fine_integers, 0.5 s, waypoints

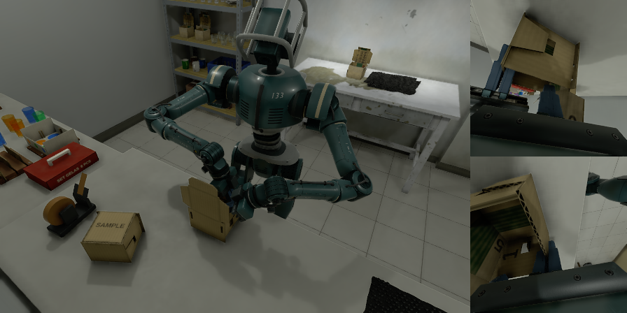R 427 31 73, 0 37 -93, -100 6 2, 2. L 508 30 116, 16 -75 -65, 97 24 -3, 0. Base. Camera 1003 312 782, -71 -34 -62, -43 90 0
42672,3064,7279,-19559,20805,3957,249,50755,3047,11622,14538,18870,-7142,0,0,0,0

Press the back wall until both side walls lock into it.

42723,3068,7174,-19579,20866,4020,0,50902,4214,10880,14547,18869,-7134,0,-2,-8,0
